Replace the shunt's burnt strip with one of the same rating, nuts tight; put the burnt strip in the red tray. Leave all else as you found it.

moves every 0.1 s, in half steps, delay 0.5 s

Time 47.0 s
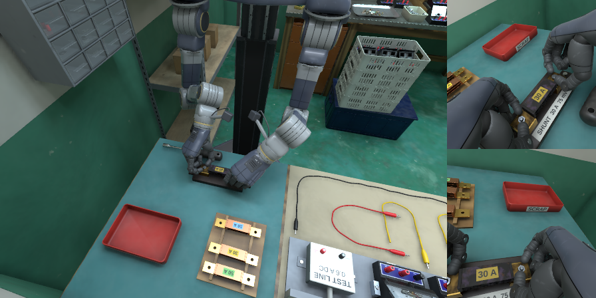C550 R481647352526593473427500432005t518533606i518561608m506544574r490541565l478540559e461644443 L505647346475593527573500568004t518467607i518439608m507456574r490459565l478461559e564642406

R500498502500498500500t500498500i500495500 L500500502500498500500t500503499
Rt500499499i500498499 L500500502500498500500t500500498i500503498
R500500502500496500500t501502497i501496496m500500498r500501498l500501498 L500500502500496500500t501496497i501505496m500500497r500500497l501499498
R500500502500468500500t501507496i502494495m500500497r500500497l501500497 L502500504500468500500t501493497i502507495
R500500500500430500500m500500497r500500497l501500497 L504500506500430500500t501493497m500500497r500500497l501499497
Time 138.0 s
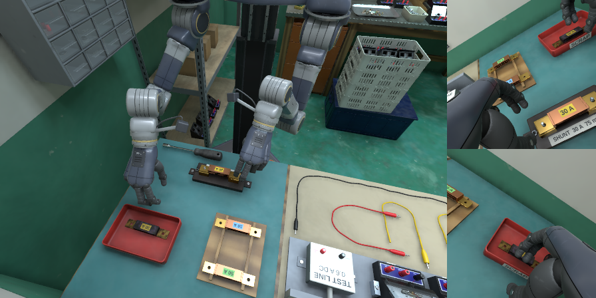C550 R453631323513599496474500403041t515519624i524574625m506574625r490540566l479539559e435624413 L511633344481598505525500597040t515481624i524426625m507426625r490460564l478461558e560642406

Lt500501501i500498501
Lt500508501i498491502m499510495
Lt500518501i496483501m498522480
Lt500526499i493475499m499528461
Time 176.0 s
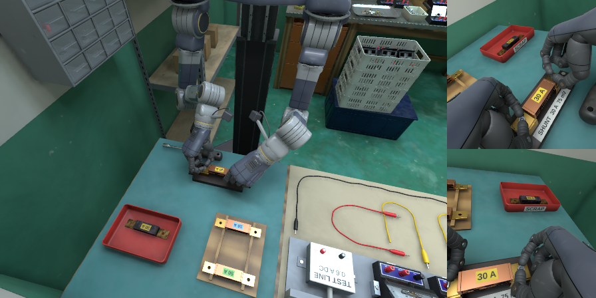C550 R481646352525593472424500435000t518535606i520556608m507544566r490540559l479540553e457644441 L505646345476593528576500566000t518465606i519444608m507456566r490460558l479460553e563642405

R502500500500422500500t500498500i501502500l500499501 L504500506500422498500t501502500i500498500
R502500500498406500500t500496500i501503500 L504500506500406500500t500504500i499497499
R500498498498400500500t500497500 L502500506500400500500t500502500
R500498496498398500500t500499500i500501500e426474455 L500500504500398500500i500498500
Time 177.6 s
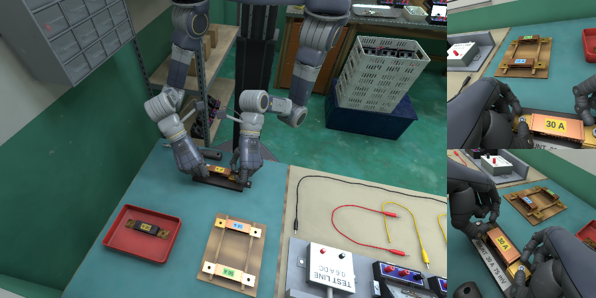C550 R482646352536593511529500404005t518533606i519562608m507543569r491541561l478540556e443639436 L505646345464593489471500596004t518467606i518439608m507457572r490461563l479461557e565645418

R500502502500506500500t500502497i501497497m500500499r500500499l501500499 L502500502500506500500t501497498i501503498m500500499r500500498l500500499
R500500504500536500500t501505497i501496497m500500497r500500497l501501497 L500500502500536500500t501493496i501505496m500500497r500500497l501500497
R500500506500572500500 L500500500500572500500t501493497
R502500506500592500500t500506498i501494497m500500497r500500497 L500500498500592500500t501492496i501507496m500500497r500500497l501499497
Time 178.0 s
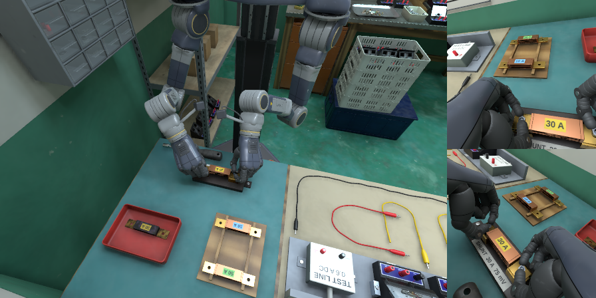C550 R482646352536593511528500404000t518536607i519557609m507543574r490540566l478539559e443639436 L505646345464593490472500596000t517465606i518443608m507457574r490460566l479461560e565645418

R502500506502598500500m500500497r500500497l500500498 L500500498500598500500t501492497m500500497r500500497l501500497
R502500506500598500500t500506498i501493496m500500497l500500498 L498500498498600500500m500500497l500500498
R504500506500596500500t501507497i502492495m500500497r500500497l501501498 L498500498498596502500m500500497r500500497l500500498
R504500504500566500500m500500497r500501497l501501498 L500498500500566502500
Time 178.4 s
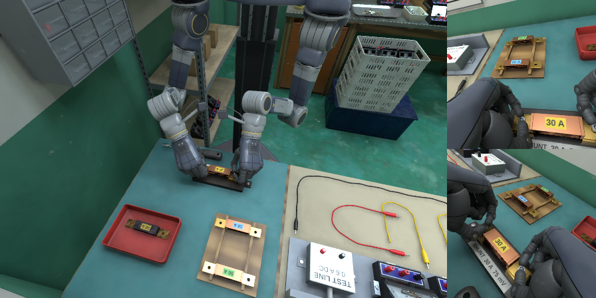C550 R482646352537593506516500401000t518535606i519556608m507543573r490540565l479539558e446640439 L505646345463593495484499599000t518465606i519444608m507457573r490460564l479461558e566645418

Rm500500497l500501498 L500498500500526500500t500492496m500500497r500499497l500499498
R502500502500504500500
Rm500500497r500501498l500501498
R502500502500498502500t501506498i500493496 L502498502500498500500t500493496i501506497m500499498r500499499l500499499
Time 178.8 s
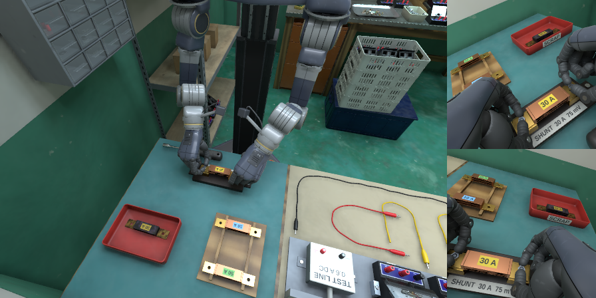C550 R481646351532593480447500415000t518535606i519556608m507544569r490540561l479540555e457644445 L505646345469593520553499585000t518465606i519444608m507457569r490460561l479461555e565644412

R502500502502476502500t500502499i500497498m500500499r500500499l500500499e494500512 L502500504500476500500t500497499i500503499m500499500
R502500500502448500500t500499500i500501500m500500502r500499501l500499501 L504500504500448500500t500501500i500499500m500500501r500500501l500500501
R502500500500424498500t500498500i501502500 L504500506500424500500t501502500i500498500r500501501l500501501
R500500500498408500500t500496502i500503500r500500501 L504502506500408500500t501504502i500497500
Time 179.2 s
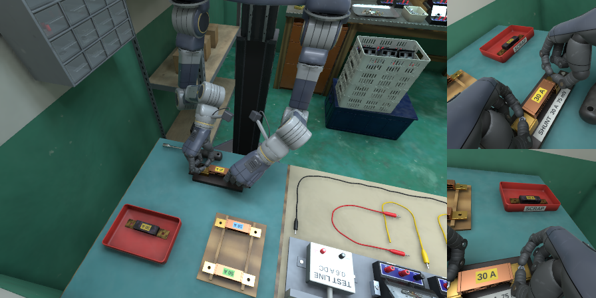C550 R481646352525593472424500435000t518536606i520556608m507544566r490541558l478541553e457644441 L505646345476593528576500566000t518465607i519444608m507457565r490459558l479460553e563642405

R500498498498400500500t500498500i500502500 L502500506500400500500t500503500
R498498496498398500500 L500498504500400500500t500501500
R498498496498412500500i499502500m500500502r500500502l500500502e424468447 L500498502500412500500i500498499
R498496498500450498500m500500504r500498503l501498503 L500498502498448500500t499499500i499498500m500500504r500500502l500500502
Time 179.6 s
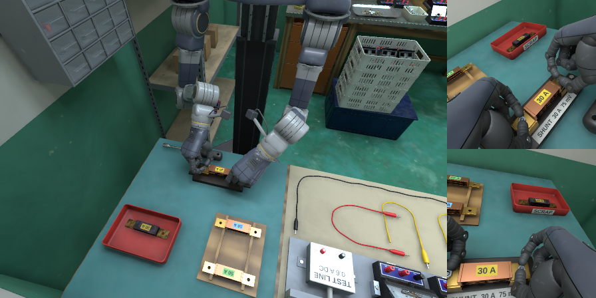C550 R481646352529593478439501421000t518536606i520556608m507544564r490541557l478541552e457644444 L505646345471593523561500579000t518465606i519444608m507456565r490459557l478459552e565643410

R502496500500484498500i499502500r500499503 Lm499500506r500502503
R504498502i499502500l500500502 Lr500500502
Rm500500501r500501501 Lm500500502r500500502l501500502
Rt500502501i499498500m499500505r500500505l500500504 Lt500497500i500503500m500500504r500499505l501501505
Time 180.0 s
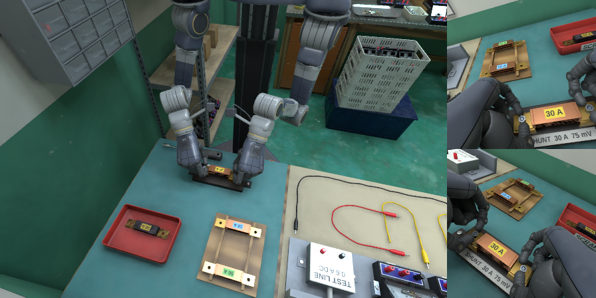C550 R482647352537593503508500400004t518533606i520559608m507544566r490541558l478541553e449641441 L505646345463593498493499600004t518468607i519441608m507456565r490460558l478460553e566645419

R502500502t500504500i500495500 L500500500502502500500t500495500i501505500
R502500502500502502500i500495500 Li501505500
R502500502t499501500i500495500m500500501 L502500502500502500500t500502500i501506500
R502500502500502500500t499498500i500495500 L504500500500502500500i500505499
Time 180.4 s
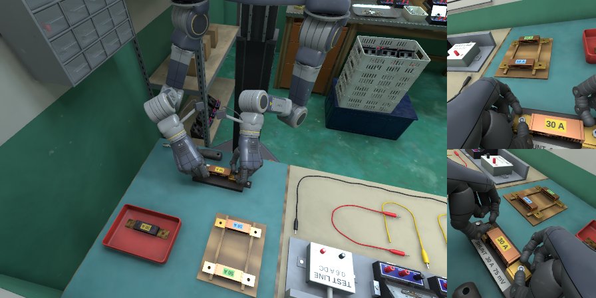C550 R482646352536593511529500404004t518533606i519561608m507544570r490540561l479539556e442639436 L505646345464593489470500596004t517467607i518439608m506457571r491461561l478460555e565645418

R502500502500504500500t500499500i500499499 Lt500500498i500503498m500500499
R502500502500506500500t501502498i501496497m500500498r500501498l500500499 L500500502500506500500t501497497i501503497m500500497r499500498l500500498
R500500504500536500500t501506497i501494496m500500497r500500497l501500497 L500500502500536500500r500500497
R500500506500574500500t501507497i501493496m500500497 L500500500500574500500t500495498i501504498m500500497l500500497
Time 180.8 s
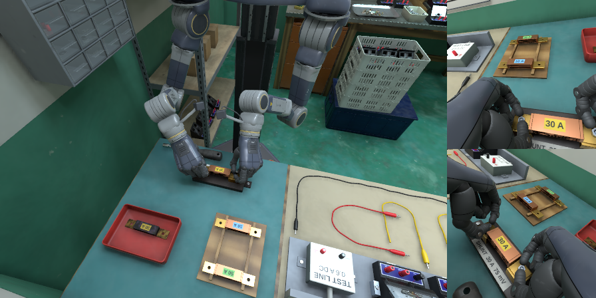C550 R482646352536593511529500404000t518535606i519558608m506543574r490540566l478539559e443639436 L505646345464593490472499596000t517464607i519443608m506457574r491460566l479461559e565645418

R502500506500594500500t501508497i502492496m500500497r500500497l501501497 L500500498500596500500m500500497r500500497
R502500506502600500500m500500497r500500497l501501497 L498500498500602500500i501506498m500500497r500500497l501499497
R504500508502602500500m500500497 L498500500498602500500t500494498i501507497m500500497
R504502506500600502500m500500497r500500497l500500498 L498500500498600502500m500500497r500500497l501499498
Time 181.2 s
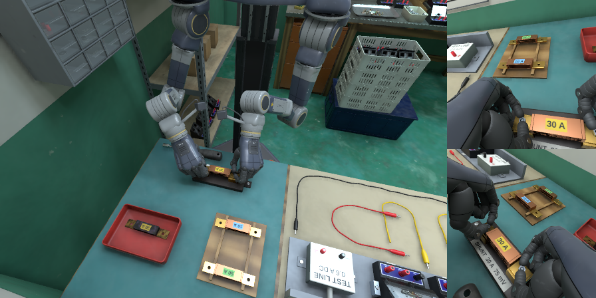C550 R482646352536593510526500403000t517535606i519556608m506543574r490540566l478539559e443639437 L505646345464593491474499597000t518466606i519445608m506457573r490460565l479461559e565645418

R504500504498568502500i500491495m500500497l500500498 L500498502500568502500t501493497i501508496m500500497l500500498
R502500502498528500500t500506497m500500497r499500497l500500498 L500498502500526500500t501492496i501508495m500500497r500499497l500500498
Lm500500497l500500498
Rm500500497r500501498l500501499 Lm500499498l500499498
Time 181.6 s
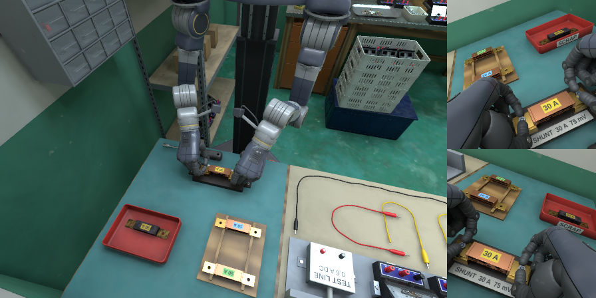C550 R481646352535593487462501407000t518536606i520557608m506543570r491540562l479540555e456644445 L505646345466593515538498592000t518465606i519444608m506457569r490460562l479461556e565644415

Rt501506497i502493495r500501499 Lt500493496i501507496
R502500504502492500500t501502499i501497498m500501500 L502500504500492500500t500497499i500503499l500500501
R502500504500480500500t500499500i500501500m500500502r500499501l500499501 L502500504500482500500t500501500i500499500m500501501r500500501
R502500502500452500500t499498500i499502500 L504500506500454500500t500502500i500498500
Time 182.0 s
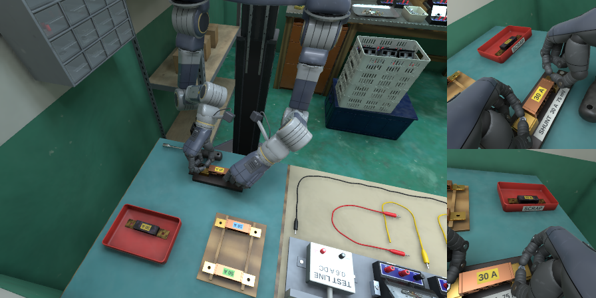C550 R481646351524593471422500437000t518536606i518557608m506543566r490540559l479540553e457643440 L505646345477593529578499563000t518465607i519445608m506457566r490460559l479460553e563642404

R500500500500422500500t499496502i499503500e493502530 L504502506500422498500t500504500i500497500
R500498498500408500500t500498500 L504500506500408498500t500503500i500497500
R500496496498406500500i500501500 L502498504500404500500t500501500
R500498496498404500500 L500500504498404500500
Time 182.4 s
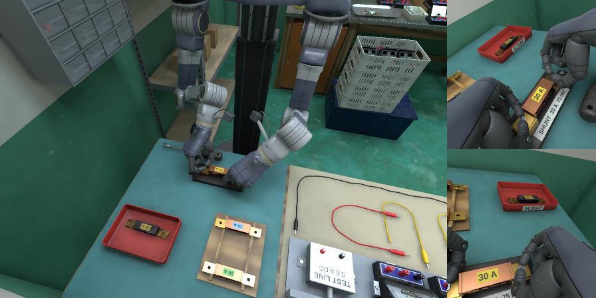C550 R481646352524593472424500435000t518536606i519557608m506544564r490541557l479541552e457643440 L505646345476593529576500565000t518465607i519444608m506456564r491459557l479459552e563642404

R500498496498406500500i500502500m500500501r500500501l501500501 L500498502498406500500i500499500m500500501
R498496498498436498500m500500505r500500503l500500503 L502498502498436500500i499498500m500500505r500501503l501501502
Ri500501499m500500506l500500503 Lm500500506r500502503l500501504
R502498502500496500500m500500505r500500502l500500503 L502498502500496500500m500500506r500501505
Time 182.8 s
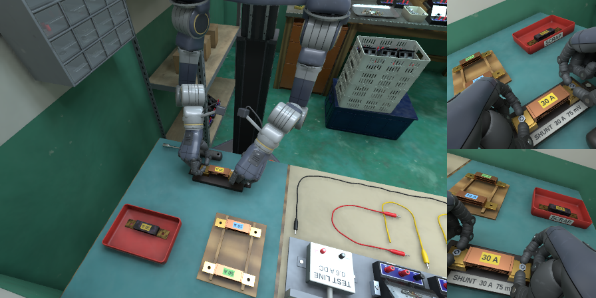C550 R482647352535593488465501406004t517533607i518560608m506543566r490540558l478540553e455644445 L505646346466593514535499594004t518468606i519441609m506457564r491459558l478460553e566645416

Rt500499501r500500502l500500503 Li500500499m500500504r499499503l500500503
Rt500502501i500498500m500500503r500501505l501499504 Lt500497500i501503499m500499504r499499504l500500503
R502500500t500504500i501495500 Lt500495500i501506500
R502500500500502500500
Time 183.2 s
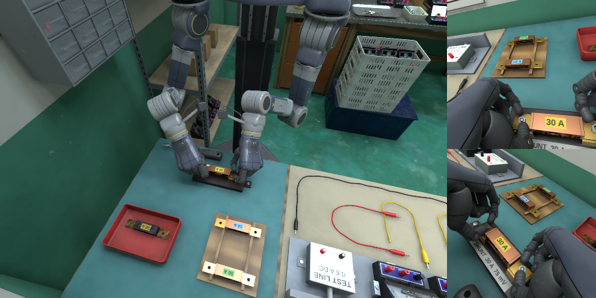C550 R482646352536593510528500404004t518533606i518562608m506543567r490540560l479540554e443639437 L505646345464593490473500596004t518468606i519440608m506457566r491459559l479460553e565645418

Rt500501500i501495500 L500500502500502502500i500505500r500500501
R502500502500502500500t500498500i500495500 Lt500503500i500505500
R502500500500504500500i500498500 L502500500500502500500t500501499i500503498l501500500
R502500502500506500500t500501498i500498498r500500499l500500499 L502500500500506500500t500497497i501505496m500500497r500500498l501500498
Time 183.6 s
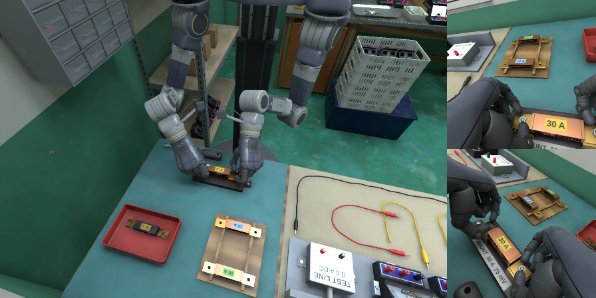C550 R482646352536593511529500404004t518533606i518562608m506543572r491540563l478539558e443639436 L505646345464593489471500596004t518467606i518439608m506457573r490460564l478461558e565645418

R500500504500534502500t500504498i500498498m500500498r500500497l500500498 L500500502500536500500t501493496i502507495r500500497
R500500506500572502500m500500497l500500497 L500500500500572500500m500500497l501500497
R502500506500592500500t501505498i501496498m500500497r499500497 L500500500500592500500t501492497i502508496m500500497r500500497
R502500506500598500500i501495498m500500497r499500497l501500497 L498500500500598500500i501508496m500500497r500500497l501499498
